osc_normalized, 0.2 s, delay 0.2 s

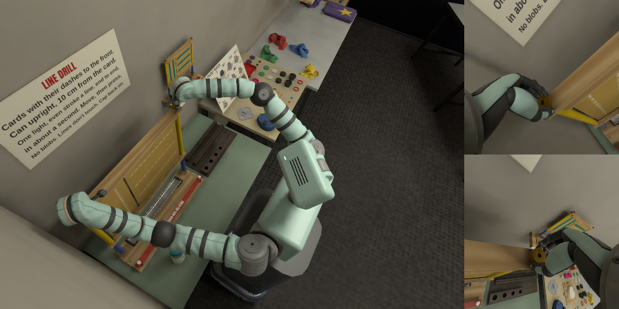R 615 -128 621, -1 1 -100, 83 -55 -2, 21, tips 13 23 104, 20 58 105, 5 56 104. L 584 432 622, 0 1 -100, -99 -11 0, 21, tips 14 -23 104, 20 -56 105, 5 -58 105. Base. Camera 65 466 1481, 21 -51 -84, -85 -52 10

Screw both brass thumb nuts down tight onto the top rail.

[-0.001, -0.011, 0.002, -0.005, 0.001, -0.011, 0.85, -0.006, -0.018, 0.006, 0.002, 0.012, 0.000, 0.000, 0.007, 0.001, -0.003, -0.005, 0.002, 0.005, -0.004, -0.010, 0.84, -0.001, -0.018, -0.001, -0.003, 0.007, 0.004, 0.000, 0.006, 0.000, 0.000, 0.000, 0.000]
